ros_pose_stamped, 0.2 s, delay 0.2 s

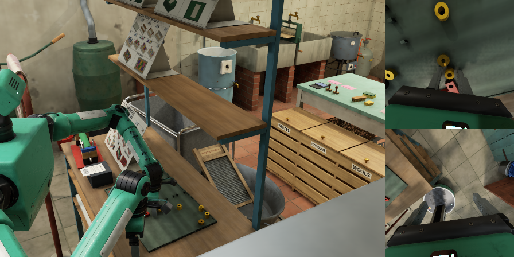R 506 -280 1186, 0 0 -100, 0 -100 0, 110. L 519 245 889, -1 0 -100, -1 -100 0, 36. Base. Camera 621 -1097 1957, 5 90 -44, 100 -5 0
right_pose: {position: {x: 0.5056, y: -0.2796, z: 1.1858}, orientation: {x: -1.000, y: 0.000, z: 0.001, w: 0.000}}
right_gripper: {position: 0.1100}
left_pose: {position: {x: 0.5192, y: 0.2448, z: 0.8887}, orientation: {x: -1.000, y: 0.005, z: 0.006, w: 0.001}}
left_gripper: {position: 0.0361}
base: {forward: 0.0000, left: 0.0000, turn_left: 0.000}

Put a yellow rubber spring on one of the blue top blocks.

right_pose: {position: {x: 0.5054, y: -0.2798, z: 1.1858}, orientation: {x: -1.000, y: 0.000, z: 0.000, w: 0.000}}
left_pose: {position: {x: 0.5190, y: 0.2448, z: 0.8879}, orientation: {x: -1.000, y: 0.000, z: 0.002, w: 0.001}}
left_gripper: {position: 0.0001}
